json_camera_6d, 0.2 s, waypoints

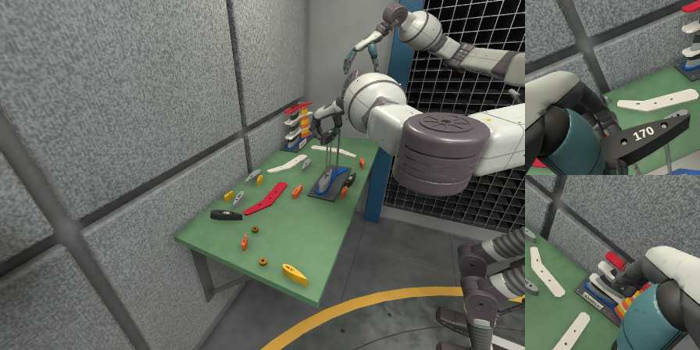R 501 -534 1189, 8 87 48, -93 -11 35, 119, tips 22 -14 152, 34 130 154, 9 130 154. L 269 -165 980, 19 73 65, 85 21 -48, 29, tips 22 -35 153, 33 -84 154, 8 -84 154. Base. Camera 1422, -8 -87 -49
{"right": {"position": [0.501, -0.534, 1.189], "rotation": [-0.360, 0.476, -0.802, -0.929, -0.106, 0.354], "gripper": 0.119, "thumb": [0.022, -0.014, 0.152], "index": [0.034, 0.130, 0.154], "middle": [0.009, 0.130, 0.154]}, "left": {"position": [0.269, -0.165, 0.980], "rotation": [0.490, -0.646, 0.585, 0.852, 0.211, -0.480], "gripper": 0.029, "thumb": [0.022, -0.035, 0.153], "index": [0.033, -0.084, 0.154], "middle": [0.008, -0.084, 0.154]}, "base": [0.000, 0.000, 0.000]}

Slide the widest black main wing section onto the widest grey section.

{"right": {"position": [0.501, -0.534, 1.189], "rotation": [-0.360, 0.476, -0.802, -0.929, -0.106, 0.354], "gripper": 0.119, "thumb": [0.021, -0.014, 0.152], "index": [0.034, 0.129, 0.154], "middle": [0.009, 0.130, 0.154]}, "left": {"position": [0.271, -0.150, 0.988], "rotation": [0.490, -0.647, 0.585, 0.852, 0.211, -0.480], "gripper": 0.014, "thumb": [0.025, -0.069, 0.140], "index": [0.031, -0.066, 0.149], "middle": [0.008, -0.068, 0.148]}, "base": [0.000, 0.000, 0.000]}
